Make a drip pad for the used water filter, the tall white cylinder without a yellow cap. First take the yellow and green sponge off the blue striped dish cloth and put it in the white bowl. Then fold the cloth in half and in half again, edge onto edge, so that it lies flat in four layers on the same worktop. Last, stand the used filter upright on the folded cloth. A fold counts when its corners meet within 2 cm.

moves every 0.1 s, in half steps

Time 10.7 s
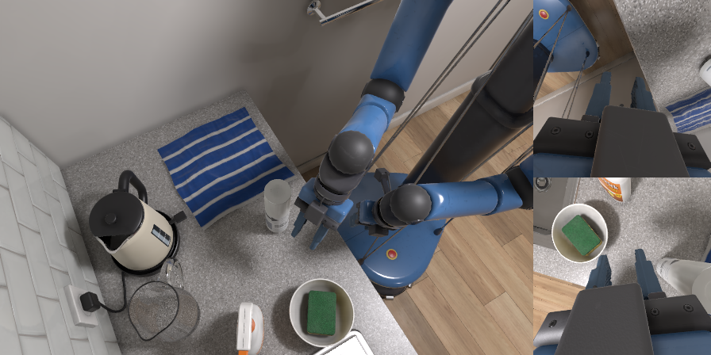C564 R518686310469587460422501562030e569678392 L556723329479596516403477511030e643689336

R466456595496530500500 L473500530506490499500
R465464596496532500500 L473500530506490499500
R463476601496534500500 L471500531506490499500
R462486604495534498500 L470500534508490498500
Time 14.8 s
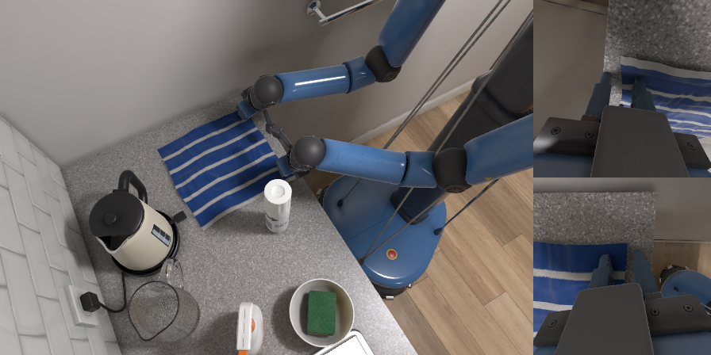C564 R483739426470588536577501563030e577688427 L513739377482593532412500452030e602680343

R501504502502500499494 L500504500500500500494
hold
hold
R501504502499500498500
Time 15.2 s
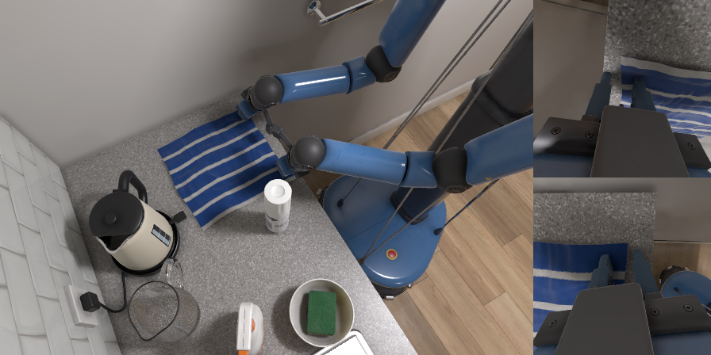C564 R483739426470588536577500563030e577688427 L513739377482593532412499452030e602680343

hold
R503504501
R503504501501500497492 L502504499501500497492
R500504500 L499504498
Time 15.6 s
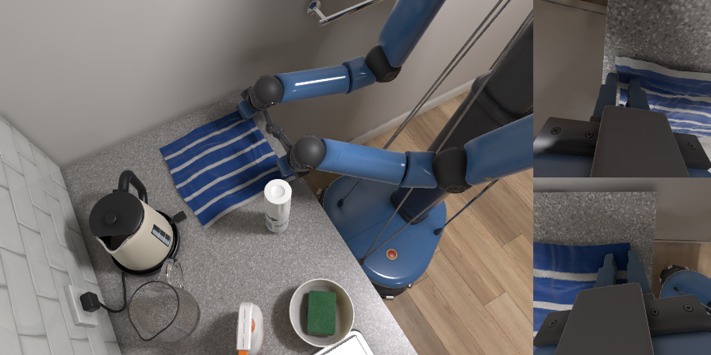C564 R483739426470588536577500563016e577688427 L513739377482593532412500452017e602680343

R496504497500502500493 L496504497499500498493
R494504497 L494504497
R494504497502500499495 L494504497500500500495
R493504495 L493504495500500500495
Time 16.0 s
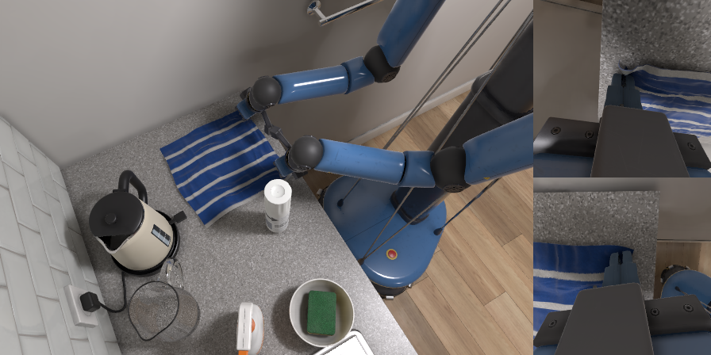C564 R482739426470588536578501563002e576688427 L512739377482593532412500452003e600680343

R493504495499500498500 L493504495
R491504496 L490504494
R491504496 L490504494
R494504497 L493504495
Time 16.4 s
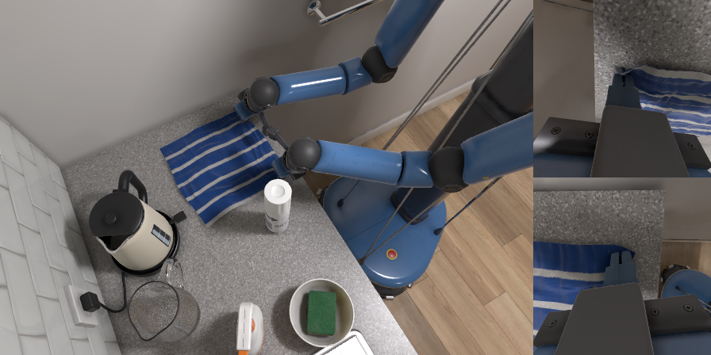C564 R480739425470588536578500563002e574688426 L510739376482593532412500452002e599679343

hold
hold
hold
R500482500500498504500 L499482498502498504500
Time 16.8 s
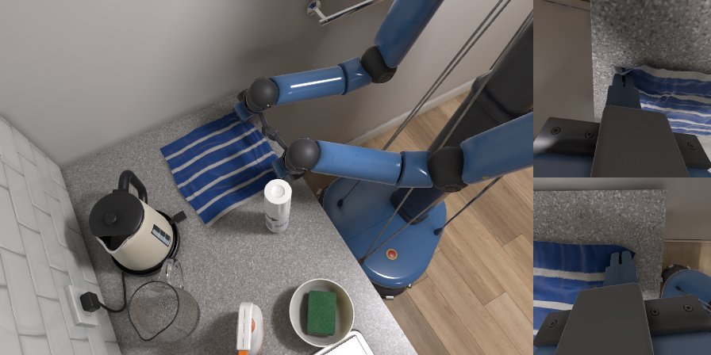C564 R480738424470588536578501563002e574688426 L510739376482593532412500452002e599679343

R500458500500498509500 L500458500503498505500
R500438500500498513500 L498438501505498509500
R501428502501500515500 L499428503506500511500
R505420504501500515500 L502422504507500510500
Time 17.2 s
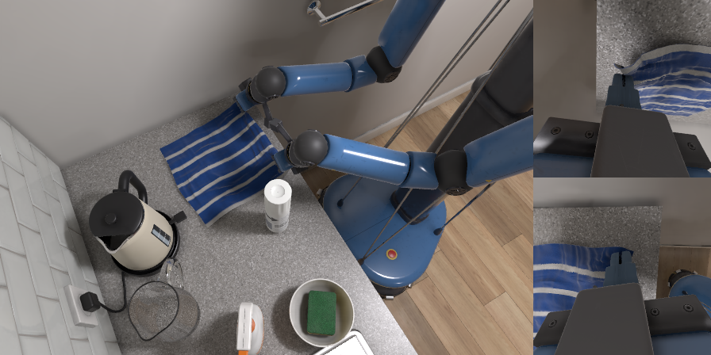C564 R480725424461585536577508564002e578688427 L510725376475590535413496451002e602681342

R503414505499498516500 L503416505507498510500
R501412506499498516500 L503410505507498510500
R501408506501500515500 L502406508507500510500
R502402508501500515500 L502402508505500509500
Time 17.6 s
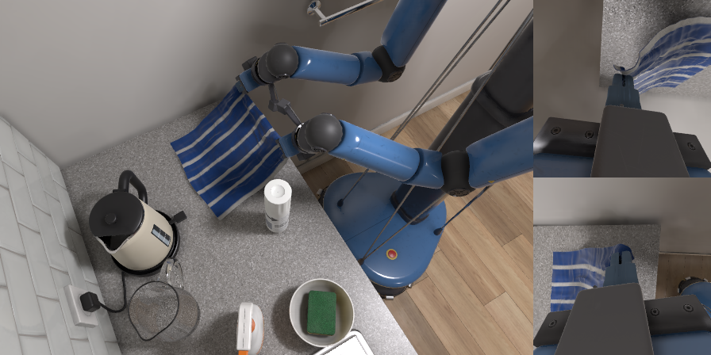C564 R481704426451579535574517565002e580689428 L510705377468586540414492450002e603681342

R505398509501498515500 L505398509505498509500
R508398511500498513500 L508398511506498508500
R511398512500500513500 L510400515506500508500
R512402514500500513500 L512402514506500508500
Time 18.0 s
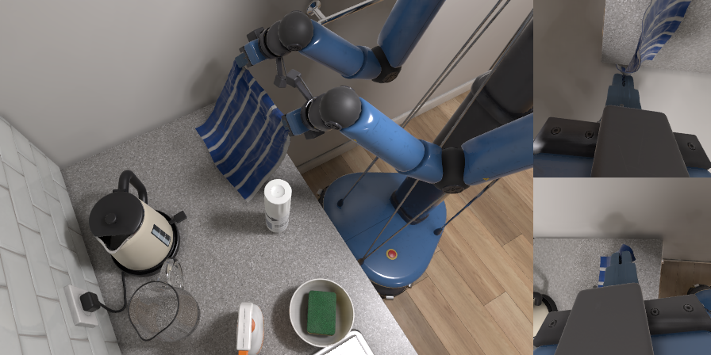C564 R483682428442574535571525565002e577688427 L512682380462582543415488448002e600679343

R510406515501498511500 L512404514506500506500
R511412517500500509500 L512410514504500507500
R508424511500500509500 L508424511503498505500
R490464498500500504500 L490464498
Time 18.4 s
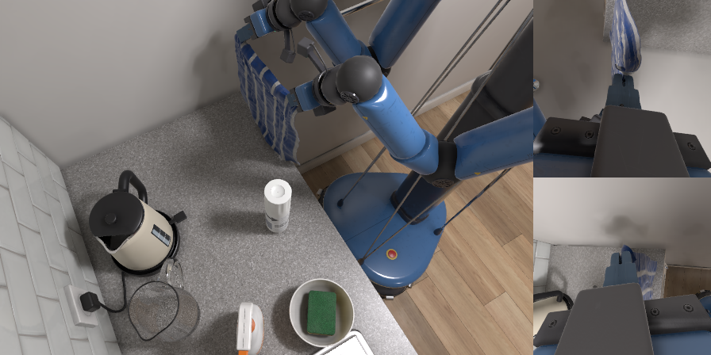C564 R484664431437569534569530566002e570687425 L514665382458579545416486447002e594676345

R468506483499500498500 L468506483498500501500
R447534467498500496500 L447534469496500500500
R433544459497500495500 L433544459495500498500
R427542455499502494500 L427542455494500497500
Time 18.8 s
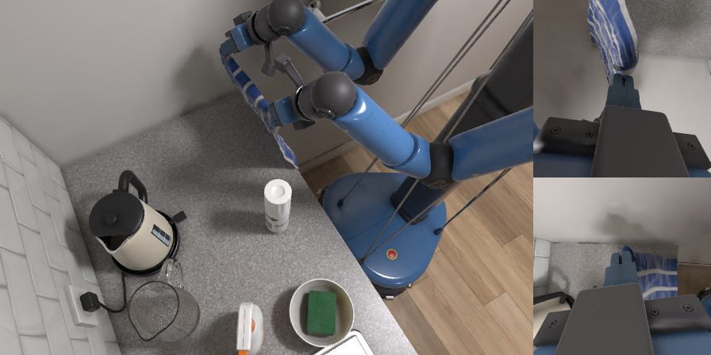C564 R472672424439572533570529565002e564685422 L502672375459581542416485448002e590673343

R423536452499502494500 L423536452495500498500
R422528451497500495500 L422530451495500498500
R422522451 L422522451495498498500
R422522451498500496500 L421520449495498498500
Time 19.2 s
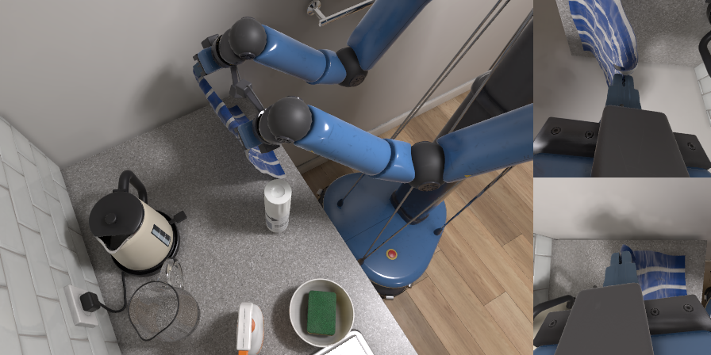C564 R455678413443575533572526564002e552680417 L485678365461583539416485448002e580666339

R423526452497500495500 L422526451493500499500
R433538459495500491500 L434538460492500497500
R449554468494500489500 L449554468490498498500
R464572478494502489500 L464572478487498498500
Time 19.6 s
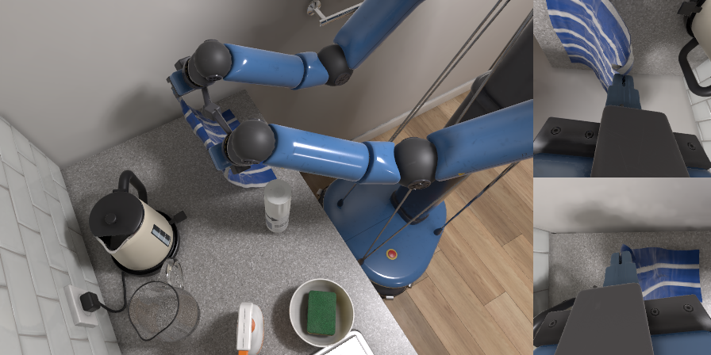C564 R442688405449580532574523563002e541673412 L471688356463587534416484449002e571657336

R476584485494502489500 L477584487486498496500
R486588491493500488500 L485588492486498496500
R494588497493500488500 L494588497486500496500
R511580508497500490500 L511580508490500494500
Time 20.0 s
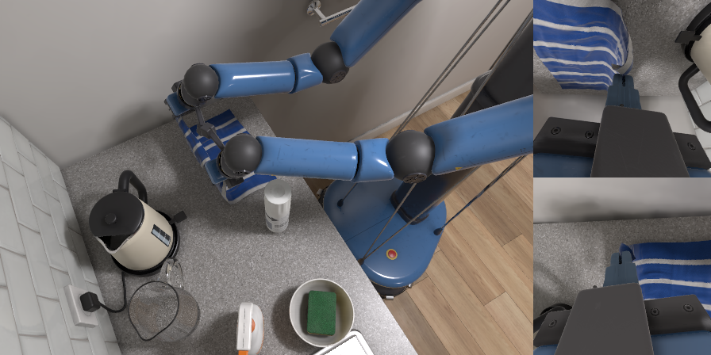C564 R439707403457585529577518562002e539671412 L469707355466591525415482450002e568653337

R530570518498500492500 L531572520491498491500
R547564529497498490500 L547566529493498490500
R557558535499498489500 L556558534493498490500
R556554534500500491500 L556556534492498489500
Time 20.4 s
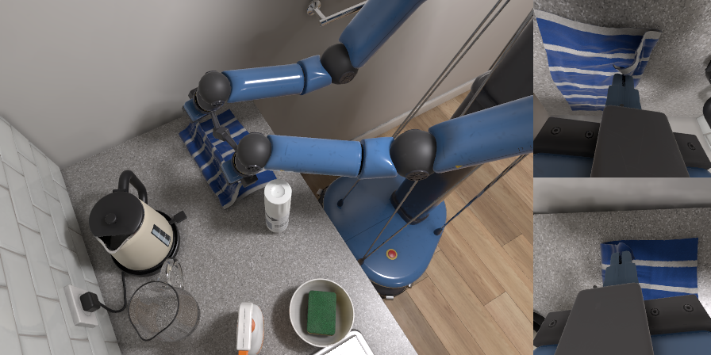C564 R449721410463588528577513562002e546676417 L479722361473594519415486450002e573659341

R550552530500500491500 L548554531493500488500
R540546524500498491500 L538548525494500489500
R528538519 L529536516496500493500
R515520510501500497500 L516520509498500496500
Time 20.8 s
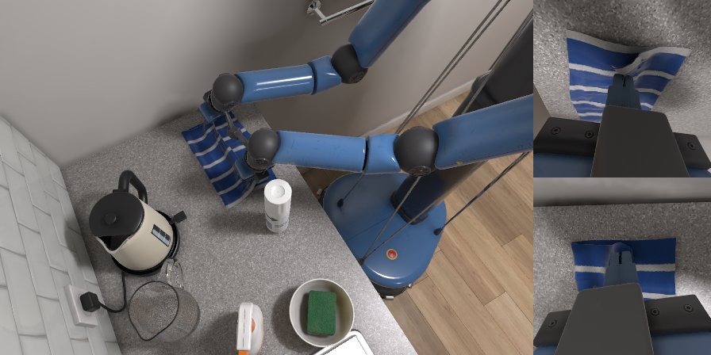C564 R457731415467590528577509563002e553681420 L486731366480597516414490450002e576662345

R506506503
hold
hold
hold
hold
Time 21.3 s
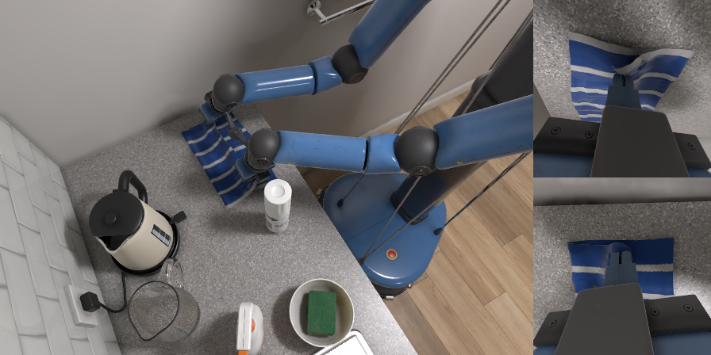C564 R457731415467590528578509563002e553681420 L487731366480597516414490450002e577662345

R512504510 L515504512
R525510521 L531512524
R533516528 L538518530
R534520530 L537518532
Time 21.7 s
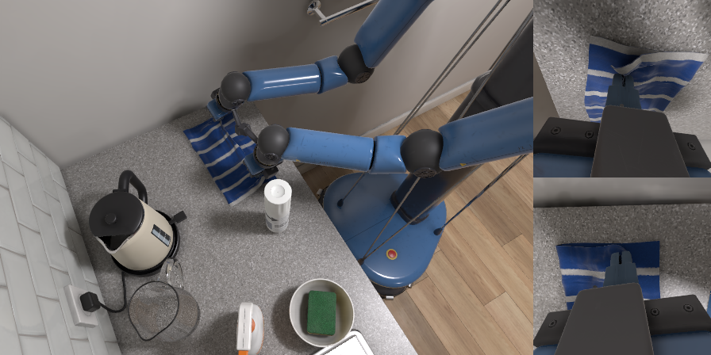C564 R462733419467590528577509563002e558683422 L493734371480597516414490450002e582667347

R529522525 L536520529
R522520520500500500528 L527520522500500500528
R511512512 L513512511
hold
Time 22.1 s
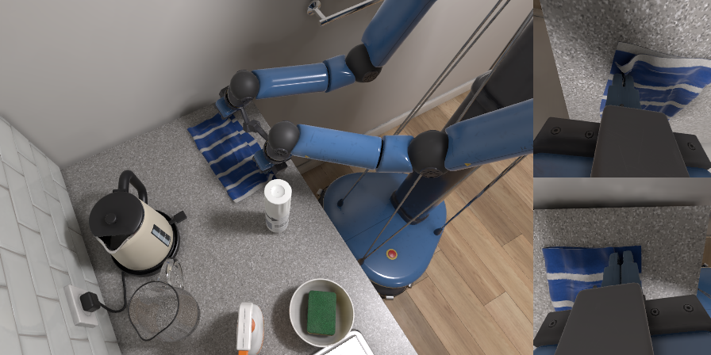C564 R466737423467590528577509563013e564685425 L498737375480597516414490450002e587670348

hold
hold
hold
hold
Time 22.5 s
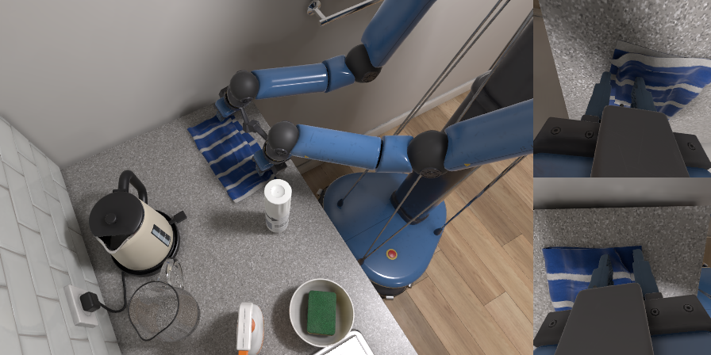C564 R466737423467590528577509563030e563685425 L497737375480597516414490450030e587670348

hold
R498492496498490501500 L502498499498506501500
R499486494498478501500 L502496499496514502500
R499484489497470504500 L503494496495520503500
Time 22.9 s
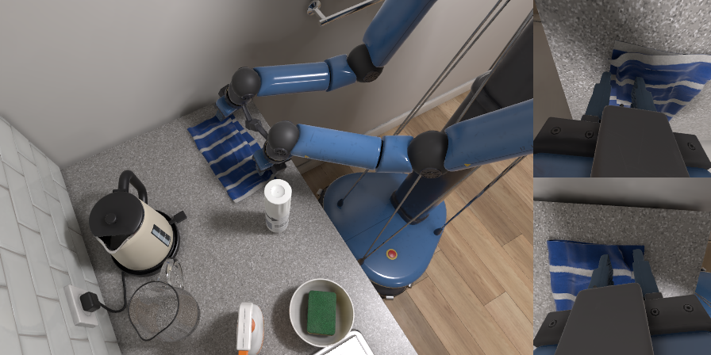C564 R466735422465590524572510569030e565686425 L498737375480597515412489454030e587671348

R497484486497466504500 L502492495493522504500
R498486483497464504500 L503492492493522504500
R500488478497464504500 L504494491493522504500
R499492473496464505500 L503496489493522504500
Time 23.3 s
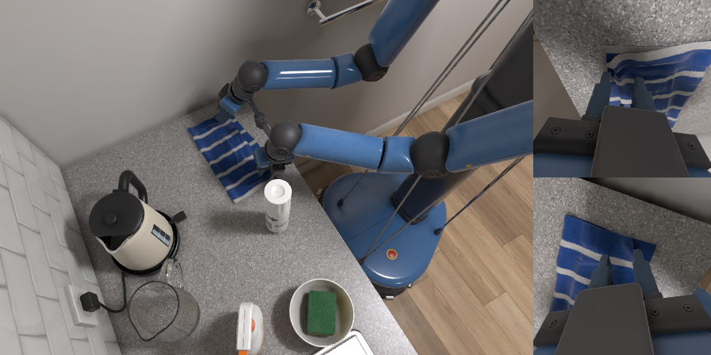C564 R466732418457590510548513587030e569687427 L498735373480597513405484473030e588671348

R498494471497464506500 L503498489493522504500
R500496470498464505500 L503498489493522504500
R501498468497464504500 L503498489491522505500
R500496466496464505500 L503496489491522505500
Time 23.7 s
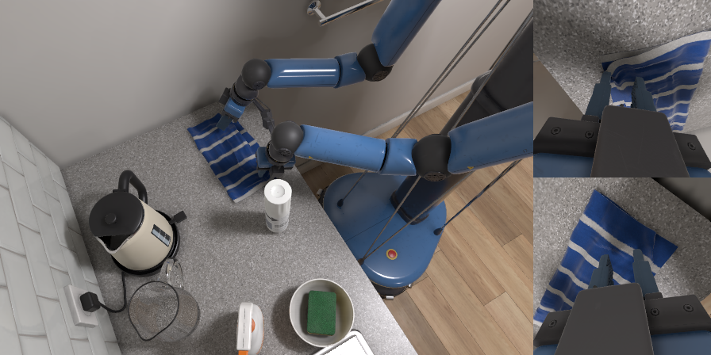C564 R465732411452588496522517596030e572687427 L499735371479597511403480490030e589672347

R502496465497464506500 L504496491491522505500
R503496462497464506500 L504498491492520506500
R503498462497464506500 L504498491491520505500
R505498461498464505500 L503498492491522505500
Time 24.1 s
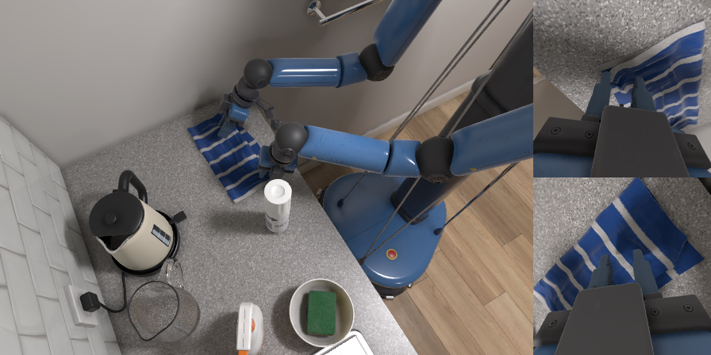C564 R466731403452585480494519598030e573688428 L500734369476597508403476508030e591674347

R505496459498464505500 L501496493491522505500
R504494457497464506500 L503498492491522505500
R506494456497464506500 L503498492491522505500
R505494454498464505500 L503498494488520504500
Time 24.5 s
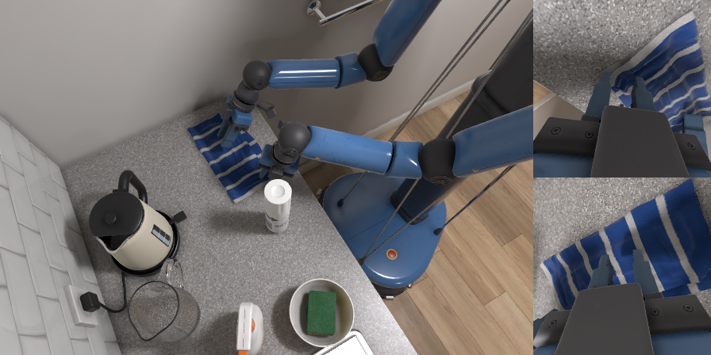C564 R467730393455583466467520592030e572687428 L500734367474596506407474526030e593675346

R507494453499464507500 L502498495488520504500
R507494453497464508500 L501496497488522504500
R508494451497464506500 L501496497489522506500
R508492451498464505500 L501498497489520506500
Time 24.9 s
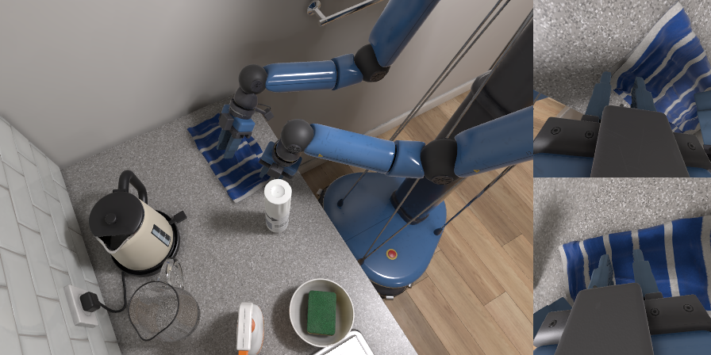C564 R468729384461580455445519581030e569687427 L500734366472596502413473541030e595676347

R510492450499464507500 L502498495488520504500
R509492448499466507500 L502496495488522502500
R510494447499466507500 L501498497488522504500
R509494448499464507500 L501498497487520505500
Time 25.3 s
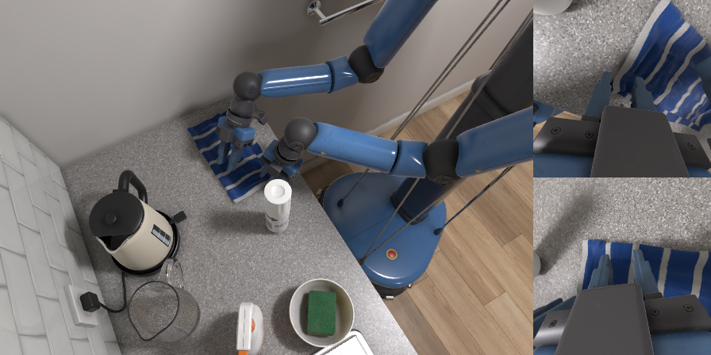C564 R470727371471578444422515561030e565686424 L500733365469595498423476558030e596677347

R510496450501464506500 L501498497486520503500
R510496450501464506500 L500498496486520503500
R511496451499464507500 L500500496488520504500
R512498453500464509500 L501500497488522502500
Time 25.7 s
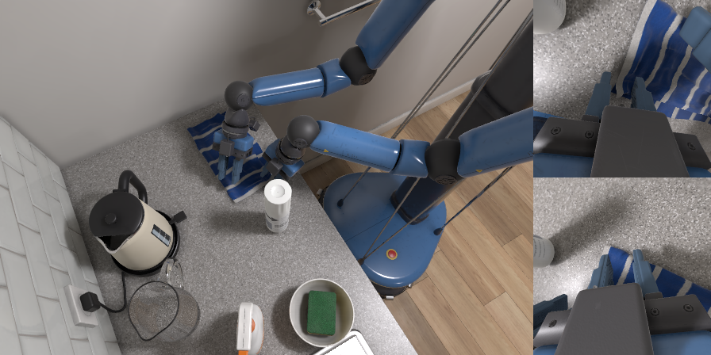C564 R473727360483577438408510537030e559683421 L500733364466594494433480572030e598678347

R511500456502464508500 L501500497486522503500
R508502460501464506500 L501500497486520503500
R508502464501464506500 L500500496486520503500
R507506471501466506500 L500500496486520503500
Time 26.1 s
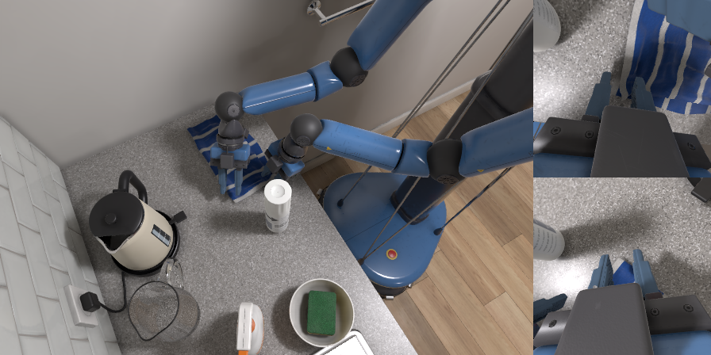C564 R475728351497577436401504510030e552680417 L500733364462592489446488583030e599678348

R508510477501466506500 L501502497488520502500
R506510486501470506500 L499502498489518501500
R505508493503476505500 L499500498489514501500
R504506498501486502500 L500500500494508501500
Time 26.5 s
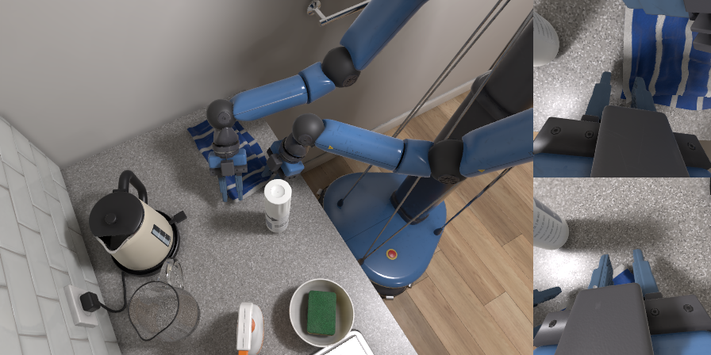C564 R476730348507578438401500490030e547676414 L500734363460591486457494590030e600679348

hold
hold
hold
hold
L492506497494500497500
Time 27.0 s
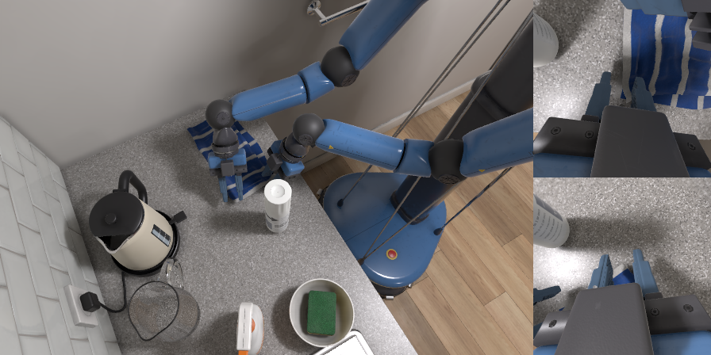C564 R476730348507578437401500489030e546676414 L500734363460591487457494590030e600679348

L484514495490500494500
L486518496491500496500
L496520497492500497500
L502514499495500498500
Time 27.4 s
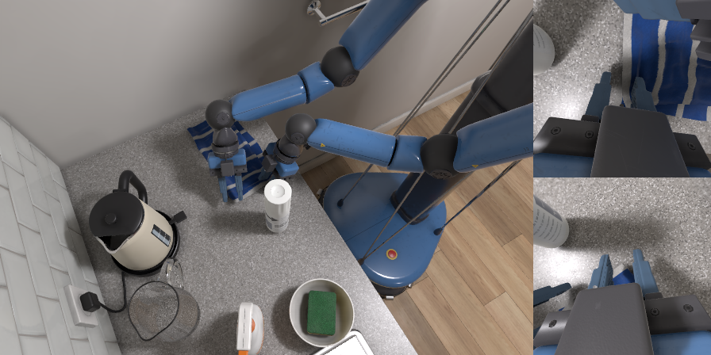C564 R476730348507578437401500489030e546676414 L498738362463591480457502590030e596676350

L503508501
L504504503
L505500504
L507500505
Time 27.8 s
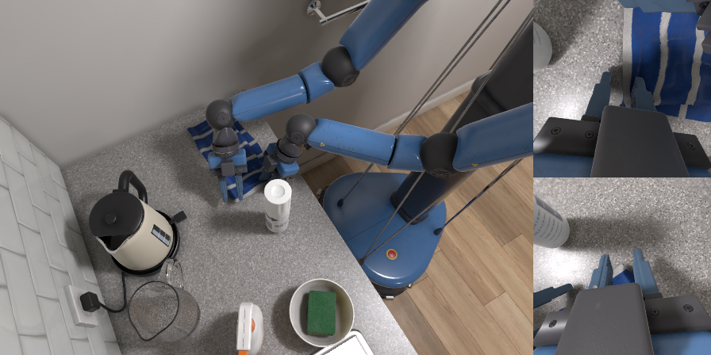C564 R476730348507578437401500489030e546676414 L498739363463591479457503590030e596676350

L508500507
hold
hold
hold
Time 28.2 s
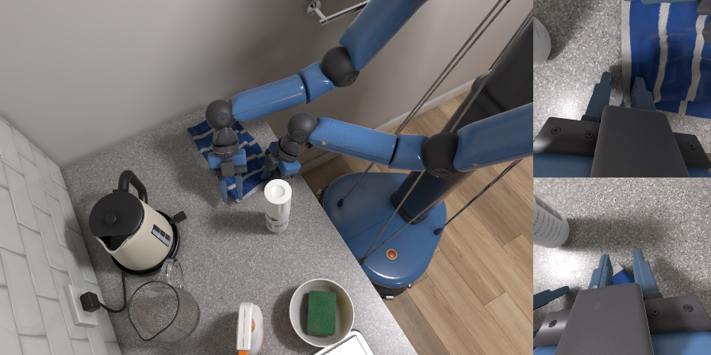C564 R476730348507578437401500489030e546676414 L499739364463591479457503590030e596676351

R504510503 L501502502509500504500
R505524504 L501502502515500508500
R506532503 L502502499512500505500
R506532503 L501504497
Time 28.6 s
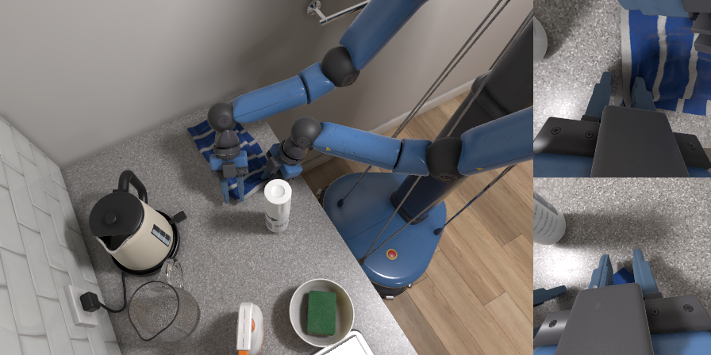C564 R477734349507578437401500489030e546676414 L500739364460591486457495590031e599678349

R504528503
R501520502
hold
R501506502
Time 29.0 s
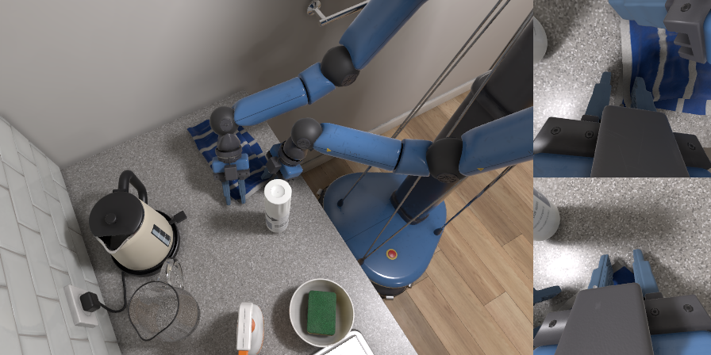C564 R477738349507577437401500489030e546676414 L500739364460590487457494590030e599678348

hold
R500506500503500501494 L499504498499500498494
hold
hold
